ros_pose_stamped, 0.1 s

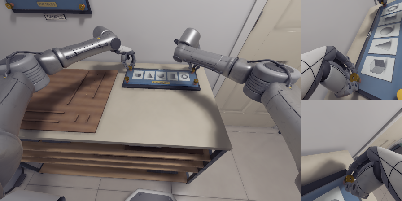R 824 -172 49, 1 0 -100, 62 -78 0, 16, tips 16 35 134, 25 67 135, 7 68 135, -12 47 60. L 806 215 46, -1 0 -100, -77 64 1, 15, tips 16 -36 133, 26 -69 135, 6 -66 134, -11 -47 60. Base. Camera 135 10 507, 66 7 -75, 11 -99 0
right_pose: {position: {x: 0.8237, y: -0.1720, z: 0.0486}, orientation: {x: -0.944, y: -0.330, z: -0.005, w: 0.000}}
right_gripper: {position: 0.0159}
right_thumb: {thumb_x: 0.0161, thumb_y: 0.0354, thumb_z: 0.1335}
right_index: {index_x: 0.0255, index_y: 0.0670, index_z: 0.1348}
right_middle: {middle_x: 0.0070, middle_y: 0.0679, middle_z: 0.1350}
right_ring: {ring_x: -0.0115, ring_y: 0.0469, ring_z: 0.0602}
left_pose: {position: {x: 0.8059, y: 0.2153, z: 0.0464}, orientation: {x: 0.425, y: -0.905, z: -0.003, w: 0.002}}
left_gripper: {position: 0.0148}
left_thumb: {thumb_x: 0.0163, thumb_y: -0.0362, thumb_z: 0.1334}
left_index: {index_x: 0.0264, index_y: -0.0689, index_z: 0.1354}
left_middle: {middle_x: 0.0062, middle_y: -0.0655, middle_z: 0.1342}
left_ring: {ring_x: -0.0108, ring_y: -0.0471, ring_z: 0.0601}
base: {forward: 0.0000, left: 0.0000, turn_left: 0.000}

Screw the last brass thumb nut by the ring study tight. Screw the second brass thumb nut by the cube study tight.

right_pose: {position: {x: 0.8231, y: -0.1706, z: 0.0494}, orientation: {x: -0.971, y: -0.240, z: 0.000, w: -0.005}}
right_gripper: {position: 0.0012}
right_thumb: {thumb_x: 0.0171, thumb_y: 0.0614, thumb_z: 0.1234}
right_index: {index_x: 0.0237, index_y: 0.0549, index_z: 0.1309}
right_middle: {middle_x: 0.0062, middle_y: 0.0531, middle_z: 0.1282}
right_ring: {ring_x: -0.0111, ring_y: 0.0462, ring_z: 0.0606}
left_pose: {position: {x: 0.8062, y: 0.2136, z: 0.0467}, orientation: {x: 0.336, y: -0.942, z: 0.000, w: 0.004}}
left_gripper: {position: 0.0000}
left_thumb: {thumb_x: 0.0172, thumb_y: -0.0607, thumb_z: 0.1239}
left_index: {index_x: 0.0234, index_y: -0.0530, index_z: 0.1303}
left_middle: {middle_x: 0.0062, middle_y: -0.0575, middle_z: 0.1303}
left_ring: {ring_x: -0.0108, ring_y: -0.0465, ring_z: 0.0602}
